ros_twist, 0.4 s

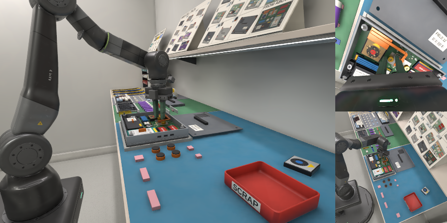R 497 149 50, 0 0 -100, 63 -78 0, 22. Base. Camera 322 -582 256, 27 93 -24, 96 -29 -3

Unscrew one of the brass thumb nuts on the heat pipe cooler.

twist: {linear: {x: -0.001, y: 0.001, z: 0.000}, angular: {x: 0.00, y: 0.00, z: 1.47}}
gripper: {position: 0.012}
cmd_vel: {linear: {x: 0.000, y: 0.000}, angular: {z: 0.000}}
